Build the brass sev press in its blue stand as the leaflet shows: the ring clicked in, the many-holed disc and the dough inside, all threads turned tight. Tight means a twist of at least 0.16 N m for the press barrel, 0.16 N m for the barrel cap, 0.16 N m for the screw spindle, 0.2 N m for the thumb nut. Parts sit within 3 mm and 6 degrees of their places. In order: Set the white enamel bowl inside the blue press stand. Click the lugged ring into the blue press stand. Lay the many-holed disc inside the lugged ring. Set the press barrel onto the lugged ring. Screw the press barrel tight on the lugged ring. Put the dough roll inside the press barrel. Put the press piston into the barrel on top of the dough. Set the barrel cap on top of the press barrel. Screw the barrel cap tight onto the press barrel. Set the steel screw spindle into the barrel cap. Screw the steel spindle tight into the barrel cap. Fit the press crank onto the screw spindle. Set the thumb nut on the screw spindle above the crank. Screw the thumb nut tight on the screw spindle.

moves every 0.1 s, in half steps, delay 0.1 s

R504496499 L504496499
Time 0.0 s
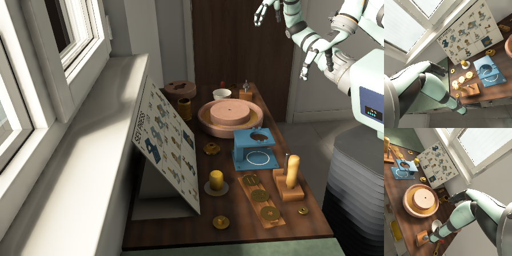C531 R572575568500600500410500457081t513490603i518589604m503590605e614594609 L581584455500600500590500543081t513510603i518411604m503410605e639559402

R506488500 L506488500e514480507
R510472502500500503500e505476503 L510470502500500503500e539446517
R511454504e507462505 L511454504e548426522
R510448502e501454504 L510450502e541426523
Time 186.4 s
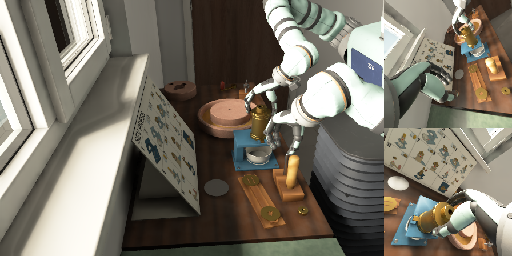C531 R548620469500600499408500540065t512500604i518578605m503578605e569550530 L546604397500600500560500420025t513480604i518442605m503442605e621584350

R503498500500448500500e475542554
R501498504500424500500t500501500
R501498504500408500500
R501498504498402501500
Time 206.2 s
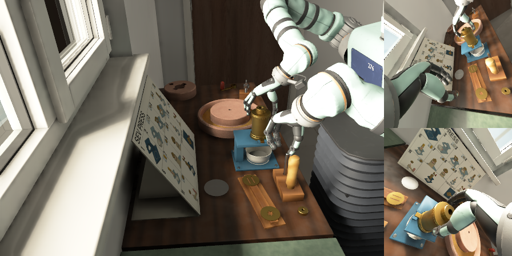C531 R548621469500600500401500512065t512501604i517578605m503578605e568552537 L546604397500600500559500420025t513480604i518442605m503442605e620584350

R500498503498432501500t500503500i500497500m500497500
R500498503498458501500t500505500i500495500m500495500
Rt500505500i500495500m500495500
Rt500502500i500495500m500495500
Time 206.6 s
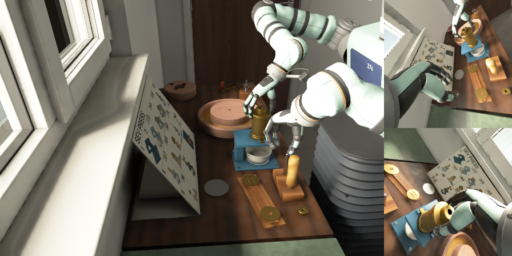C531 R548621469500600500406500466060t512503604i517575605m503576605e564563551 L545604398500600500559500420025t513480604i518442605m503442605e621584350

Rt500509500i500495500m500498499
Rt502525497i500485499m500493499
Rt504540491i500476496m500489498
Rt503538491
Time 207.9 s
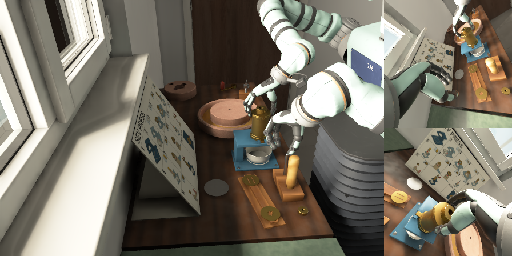C531 R548621469501600499401501516055t510506604i518572605m504573606e567554538 L546605397500600500559500420025t513480604i518442605m503442605e621584350

R503496503501544502500t507528496i498482498m500489498
R504496505500516500500t506526496i498483498
Rt507524497i498484498m499489498
Rt508522497i497485498m499490498
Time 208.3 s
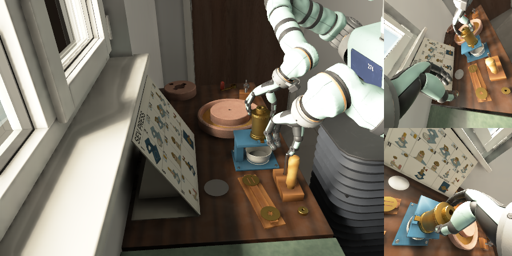C531 R548621468500600499409500541053t510507604i519572605m504573605e570548528 L546605397500600500559500420025t513480604i518442605m503442605e620584350

R504496505t506516499i498489499m499493499
Rt502506500i499497500m500498500
Rt499500500i500501500m501501500
Rt500499500i499501500m501502500
Rt500498500i499502500m500502500
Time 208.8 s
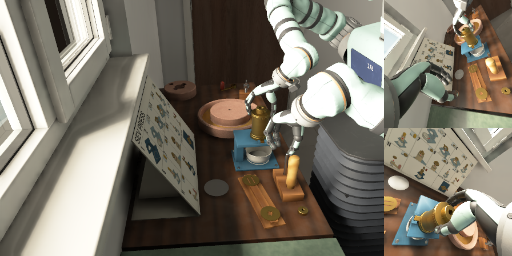C531 R548621468500600499409500541056t510505604i520573605m504574605e570548528 L546604397500600500559500420025t513480604i518442605m503442605e621584350

R503498503500502500500t500498500i499502500m500502500
Rt500494500i500505500m500505500
Rt502495500i499504500m500503500
R501496502t502497500
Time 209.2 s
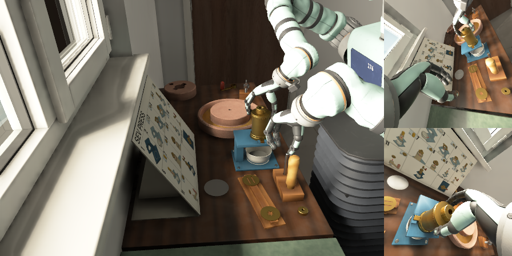C531 R548621469500600499409500542064t510501604i519577605m504578605e571548528 L546604397500600500559500420025t513480604i518442605m503442605e620584350

Rm499500500
Rt501500500i499500500
Rt501500500
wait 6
R503496503500478500500t501503500i500498500m500499500
R503496503500454500500t501507501i500495501m500498500
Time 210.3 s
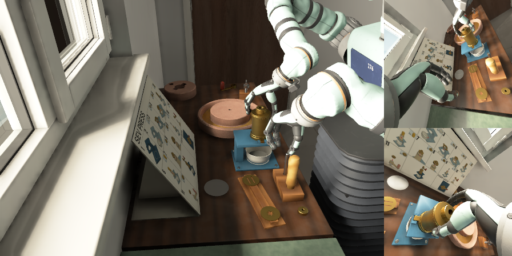C531 R548621468500600499409500542066t512500604i518579605m503579605e571548528 L546604397500600500559500420025t513480604i518442605m503442605e620584350

R503498503500436500500t500501500i500499500m500499500
R503498503500424500500e470562579 Le496506501
R503498503498424501500
R500498503498432501500t500501500i500498500m500497500
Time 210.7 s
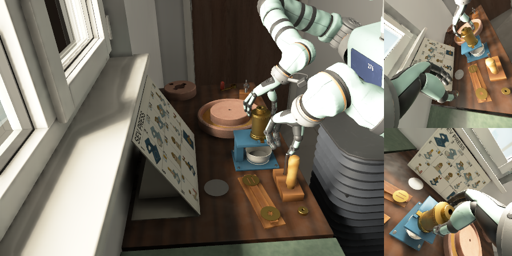C531 R548621468500600500400500498062t513503605i518577605m503577605e566556541 L546604397500600500559500420025t513480604i518442605m503442605e620585350

R501498502498458501500t500504500i500495500m500495500
Ri500495500
R503498500499498498500t500504500i500495500m500495500
Rt500507500i500495500m500498500
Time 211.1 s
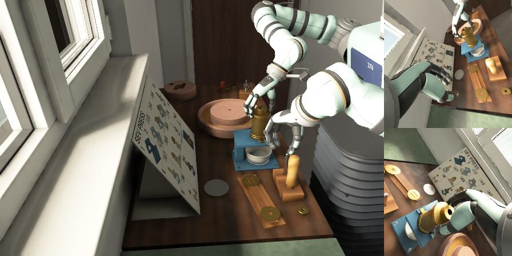C531 R548621469499600500406499466057t513504605i518574605m503573605e564564551 L546604397500600500559500420025t513480604i518442605m503442605e620585350

R503498503t502525497i500485499m500493499
R503498503500500500500t503540491i499475496m501488497
Ri499475496m501487498
Rt503536491m501486497
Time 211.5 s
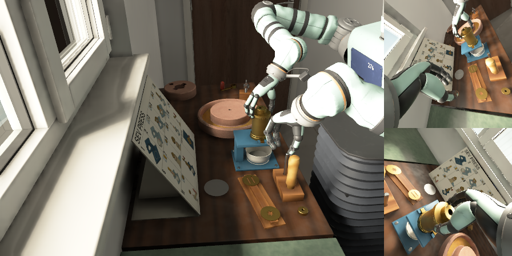C531 R548621469500600499406500466053t513507605i518572605m503572605e564564551 L546604397500600500559500420025t513480604i518442605m503442605e620585350

Rt502531494i499479497m500488498
Rt502526496i499482498m500490499
Rt501519498i499486499m501493499
R501496502500504500500t501514499i500490500m501495500
R501496502500522500500t500511500i500492500m501496500
R503496503500542500500t501511499
R503498503500562500500t503518498i498488499m500493499
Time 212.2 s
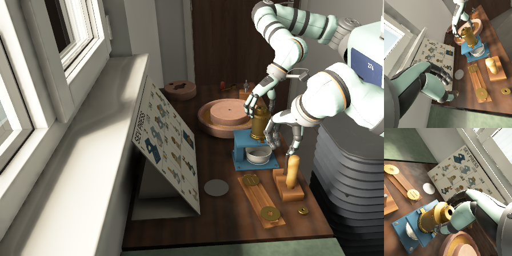C531 R548621469500600499404500472054t511506605i519572606m504572605e564562549 L546604397500600500559500420025t513480604i518442605m503442605e620585350

R504498502500576500500t507527496i498482498m500490498
R503496500500580500500t509529495i498481497m500489498
R503496500501572502500t514527496
R503494500501546502500t516523497i497484498m499491498
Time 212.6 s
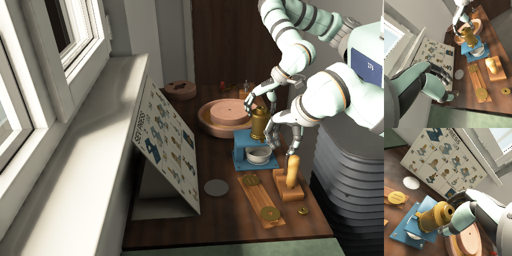C531 R548621469501600499403501523052t504507604i520571605m504572605e568552534 L546604397500600500559500420025t513480604i518442605m503442605e620585350

Rt517520499i496487499m499493499
Rt517517499i496489499m499494499
Rt510514499i497491499
Rt509514499
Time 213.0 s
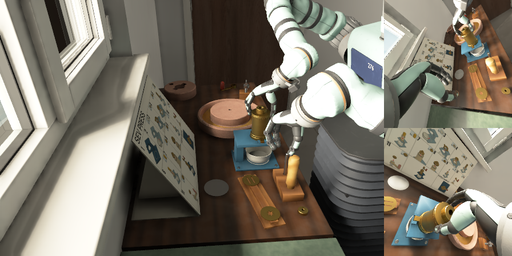C531 R548621468500600500409500541053t511506604i519571605m503572605e570548528 L545605397500600500559500420025t513480604i518442605m503442605e620585350

hold
Rt504507500i498495500m500497500
Rt499500500i501500500m500501500
Rt499499500
Rt500499500i501501500m500502500
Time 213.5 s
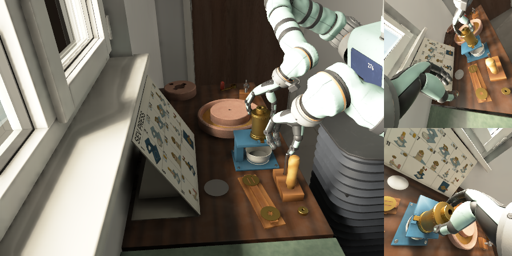C531 R548621469500600500409500541056t512505604i519573605m503573605e570548528 L546604397500600500559500420025t513480604i518442605m503442605e620585350

Rt500498500i500502500m500502500
Rt500497500i500503500m500503500
Rt500495500i499505500m500504500
Rt501497500
Ri499502500
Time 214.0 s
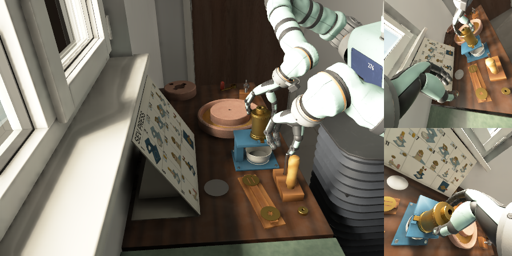C531 R548621469500600500409500542063t512501604i519577605m503577605e570548528 L546604397500600500559500420025t513480604i518442605m503442605e620585350

Ri499500500
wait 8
R503498503500478500500t500501500i500499500m500499500
R503498503500454500500
R503496503500436500500e470552569
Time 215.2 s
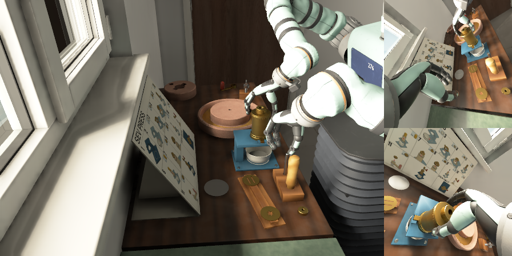C531 R548621468500600500407500536066t513500604i518579605m503578605e570549530 L546605397500600500559500420025t513480604i518442605m503442605e620585350

R503496503498424501500
R500498503498424501500
R500498503500432500500t500503500i500497500m500497500
R504498502500458500500t500505500i500495500m500495500
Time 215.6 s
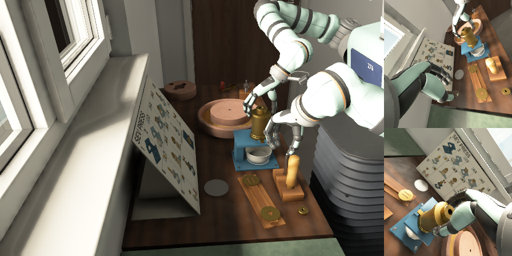C531 R548621469500600500401500484065t513501604i518578605m503578605e564561546 L545604398500600500559500420025t513480604i518442605m503442605e620585350

Rt500505500i500495500m500495500
Rt500505500i500495500m500495500
R501498502499500498500t500508500i500495500m500498499
Rt501524498i499485500m500493499
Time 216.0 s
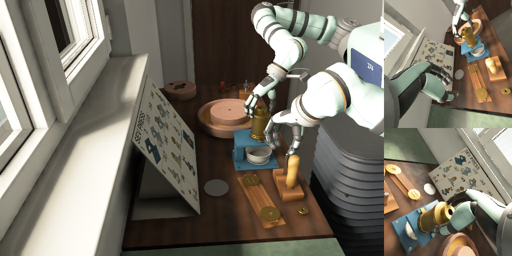C531 R548621469500600500406500466057t513505604i518574605m503573605e564565551 L546604397500600500560500420025t513480604i518442605m503442605e620585350

Rt503537492i499476497m501488498
Ri499477497
R501496502t502534492m501488498
Rt502530494i499479497m500489498
R501496502498504501500t501526496i499482498m500490499
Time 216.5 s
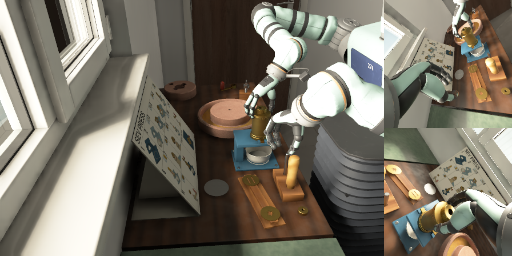C531 R548621469500600500406500466053t513507605i518572606m503572605e564565551 L546604397500600500559500420025t513480604i518442605m503442605e620585350

R501496502498522501500t501521497i499486498m501493499
R501496502500542500500t501515498i500490499m501495499
R501496502502562499500t503511500i499493500m500496500
R503496503500576500500t507509500i498495500m499497500
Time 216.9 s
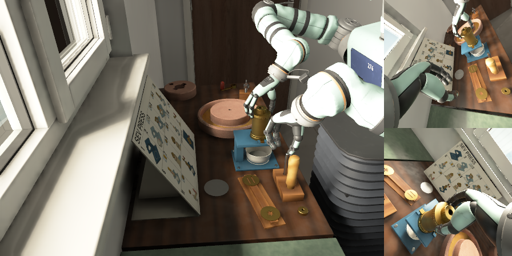C531 R548621468500600499402500481053t508506604i519572605m504572605e564562547 L546604397500600500560500420025t513480604i518442605m503442605e620585350

R503496503501580502500t510510500m499496500
R503496500501572502500t510515499i498491499m500495499
R503496500501544502500t508522498i498486499m500492499
R503496503500516500500t506523497i498485499m500491499
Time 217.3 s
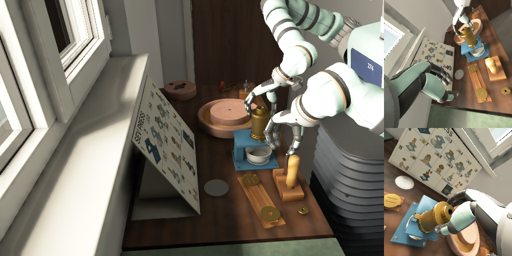C531 R548621468500600499406500535054t512506604i519573605m503573605e569550531 L546604397500600500559500420025t513480604i518442605m503442605e620585350

R502496506500504500500
Rt507521498i498486499m500491499
Rt505515499i498490499m500494499
Rt502505500i499497500m500498500
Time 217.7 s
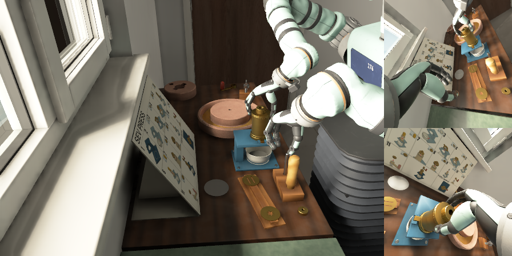C531 R548621468500600499409500541054t511506604i519572605m503573605e570549529 L546605397500600500559500420025t513480604i518442605m503442605e620585350

Rt499500500i500501500m500501500
Rt500499500i500502500m500502500
Rt500499500i499502500m500502500
Rt500498500i499502500m500503500
Rt500494500i499505500m500505500
Rt501495500i499504500m500503500
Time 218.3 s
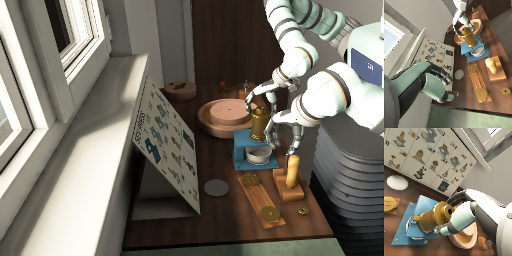C531 R548621469500600500409500542059t511504604i519575605m503575605e570549528 L546604397500600500559500420025t513480604i518442605m503442605e620585350

Rt502497500
hold
hold
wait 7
R501496502500478500500t500503500i500499500m500499500
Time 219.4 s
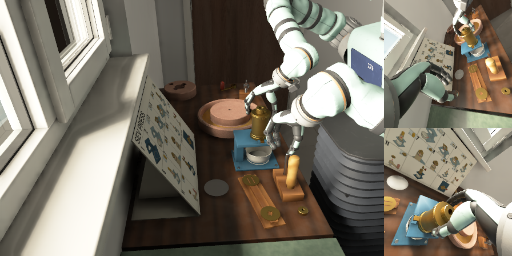C531 R548621469500600500409500542067t512500604i518579605m503578605e570549528 L546604397500600500559500420025t513480604i518442605m503442605e620585350

R503496503500454500500t500508501i500496501m500498500
R503498503500436500500t500503500i500499500m500499500
R503498503500424500500t500499500
R503498503498424501500
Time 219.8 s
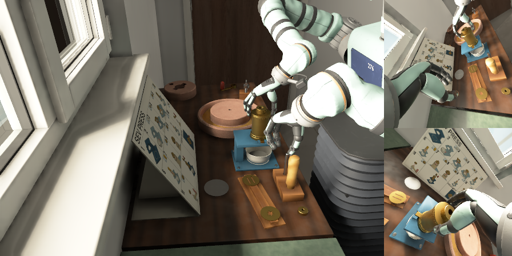C531 R548621468500600500400500505061t513504605i518577606m503577605e567554537 L546604397500600500559500420025t513480604i518442605m503442605e620585350

R501498504497432500500t500502500i500499500m500497500
R501498502500458500500t500504500i500496500m500495500
R501498502500484500500
Rt500501500i500496500m500495500e497516505
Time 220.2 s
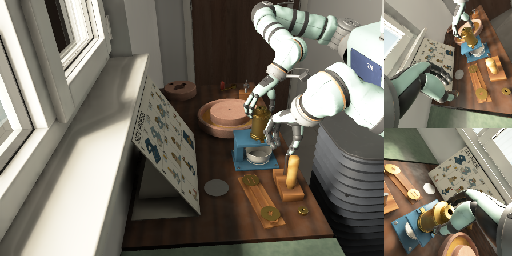C531 R548621469500600500406500465058t513504605i518575606m503574606e564564550 L546604398500600500560500420025t513480604i518442605m503442605e620585350

Rt500499500i500501500m500500499
Rt501516499i500491500m500495499
Rt502533494i499480498m500490498
Rt504544488i499472495m501485498
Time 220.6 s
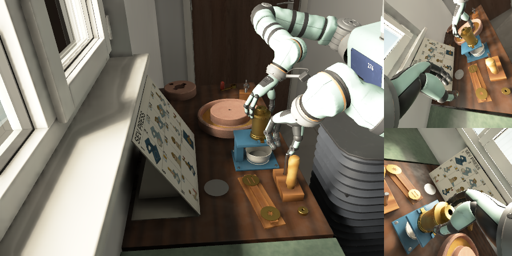C531 R548621469500600500406500465054t513506605i518573606m503573605e564566551 L546605397500600500559500420025t513480604i518442605m503442605e620585350

Rt503540490i499474496
R501496502t502536491i499476496
Rt502530494i499480497m501488498
Rt501523497i499485499m500491499
R501496502498504501500t500517498i499490499m500493499
R501496502498522501500t500513499i499493499m500495499
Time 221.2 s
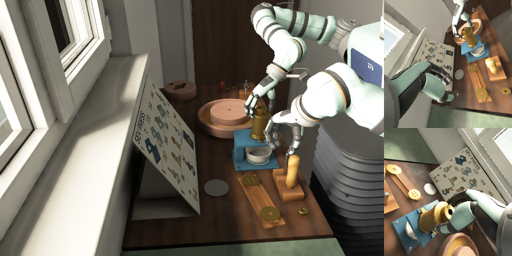C531 R548621469500600500406500465053t513507605i518572606m503572605e564566551 L546604397500600500559500420025t513480604i518442605m503442605e620585350

R501496502500544500500t500510500i499495500m501496500
R501496502500564500500t503511500i499494500
R504496502500576500500t506516499i499491500m500494499
R503496500500578500500t509524497i499486499m500491498
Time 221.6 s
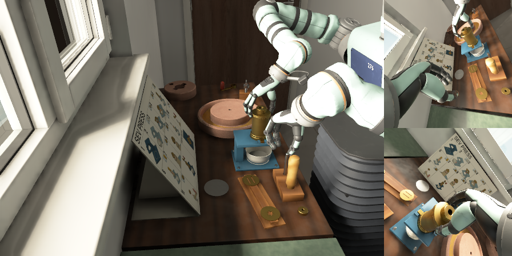C531 R548621469500600499400500494054t507506604i519572605m504572606e565559543 L546604397500600500560500420025t513480604i518442605m503442605e620585350

R503496500500572500500t510530495i498481498m500489498
R503494503500544500500t510528495i498483498
R503494503500518500500t512527496
Rt511524497i497485498
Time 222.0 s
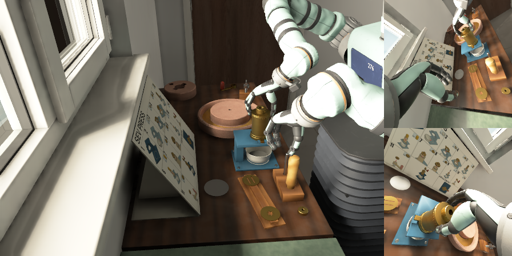C531 R548621468500600499408500540053t508507604i520572606m504573605e569550529 L546605397500600500560500420025t513480604i518442605m503442605e620585350

Rt511521498i497487499m499489499
R504496505t508515499i498491499m499493499
Rt502505500i499497500m500498500
Rt499500500i500501500m500501500
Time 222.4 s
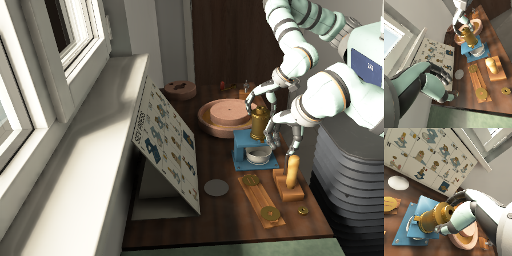C531 R548621468500600499409500541054t510506604i520572605m504573606e570550529 L546605397500600500559500420025t513480604i518442605m503442605e620585350

Rt499499500m500501500
R503498503t499499500i500501500m500502500
R503498503t500498500i500502500m500503500
Rt500494500i499505500m500506500
Rt502494500i498507500m500504500
Rt503497500i498503500m500501500
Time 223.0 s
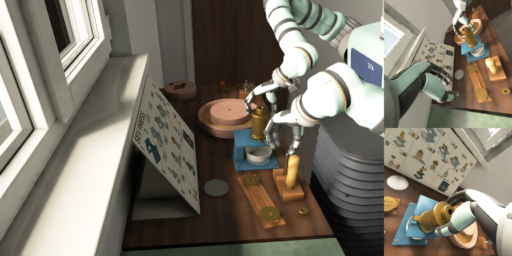C531 R548621469500600499409500542062t509503604i520576606m504577606e570549529 L546604397500600500559500420025t513480604i518442605m503442605e620585350

Rt503500500
Ri499499500
hold
Rt501500500
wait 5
R503476503
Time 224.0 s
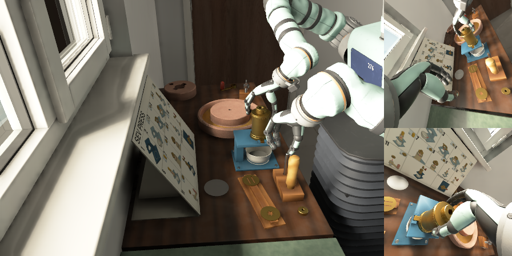C531 R548621469500600499409500542066t512500604i518579606m504579606e570549529 L546604397500600500559500420025t513480604i518442605m503442605e620585350

R501458507500498500500t500503500i500498500m500498500
R498456531500492500500t500508500i500492500m500492500
R494466561500486500500t500512500i500489500m500489500
R490488586500482500500t500510500i500489500m500490500e491512603
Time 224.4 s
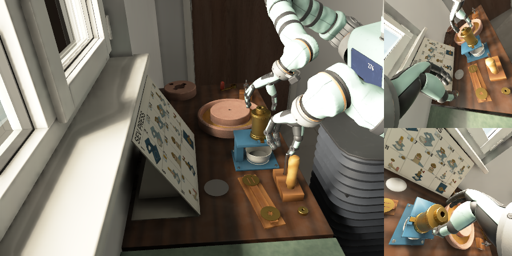C531 R548615471500600499408500540061t513503604i518576606m504576606e571546533 L546605397500600500559500420025t513480604i518442605m503442605e620585350

R486510600500478500500t501510500i499495500m500497499e490534617
R487520604500478500500t501500500i500499500m500498500e497548622
R489520603503478500500t500504499i500496499m500497499
R489520603503476500500t501516497i500487498m500492499
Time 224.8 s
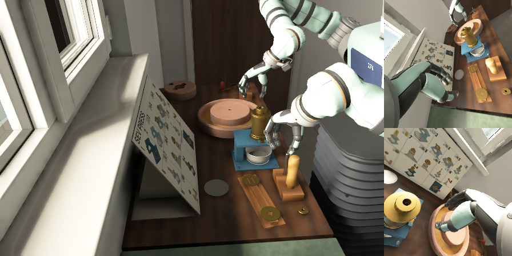C531 R545616491500600499403500525041t513514605i518567606m504568605e570551558 L545604398500600500559500420025t513480604i518442605m503442605e620585350

R489520603500476500500t500504500i500497500m500498500
R490520604500476500500t499496501i500504501m500501501
R494522606500476500500i500507501
R500522606500478500500m500502500
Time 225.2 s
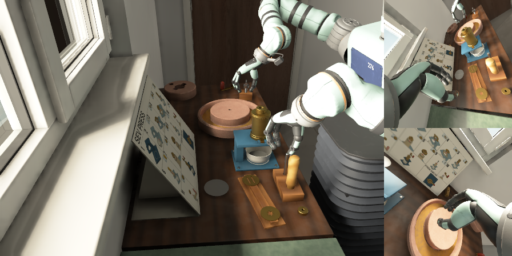C531 R542621514500600499400500506032t513519604i518562605m504564605e580561585 L546604397500600500560500420025t513480604i518442605m503442605e621585350

R504520605502478499500
R510520603503476500500
R516520603501476502500
R521520604500476500500
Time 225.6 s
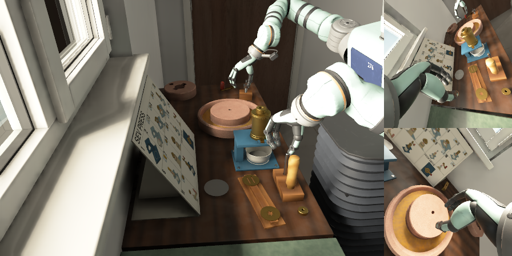C531 R543626537500600500401500488040t512514605i518566606m504566605e601567605 L546604398500600500559500420025t513480604i518442605m503442605e620585350

R526520602500476500500
R526520600500478500500
R527518598500478500500
R529518600500476500500
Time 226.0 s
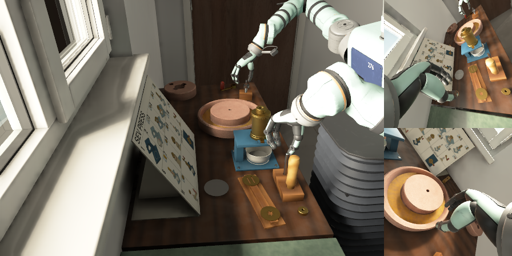C531 R548631559500600499404500471040t512513605i518566606m504566605e624565612 L546604398500600500559500420025t513480604i518442605m503442605e620585350

R529520600502476499500
R525518595502478499500e543500500
R522516587500480500500
R518512564500484500500
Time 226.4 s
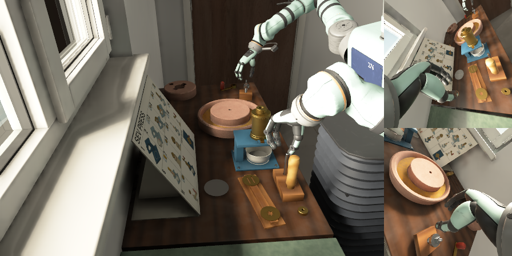C531 R554636581500600499410500456040t512513605i518566606m504566605e638563613 L546604398500600500559500420025t513480604i518442605m503442605e620585350

R514506543501488502500
R507502520
hold
hold
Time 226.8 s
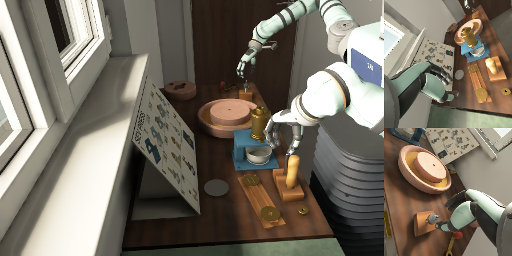C531 R557638591499600499415499448040t512513605i518566606m504566605e641563613 L546604398500600500559500420025t513480604i518442605m503442605e620585350

hold
hold
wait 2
R503498497
hold
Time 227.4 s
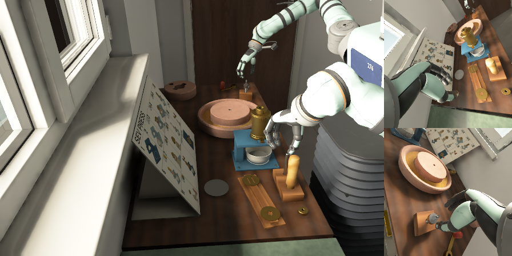C531 R557638591499600499415499448040t512513605i518566606m504566605e641563613 L546604398500600500559500420025t513480604i518442605m503442605e620585350

hold
hold
R502514499502500499500
R500532497
